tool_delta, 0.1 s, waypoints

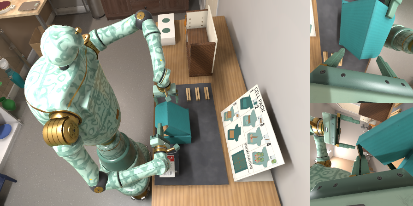R -86 966 536, 1 0 100, 48 88 0, 2. L -44 922 658, 5 100 0, -100 5 0, 96. Base. Camera 1158, -10 81 58, 99 12 0

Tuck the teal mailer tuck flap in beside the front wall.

R500513500499501476498 L541500501500501500500 B500500500
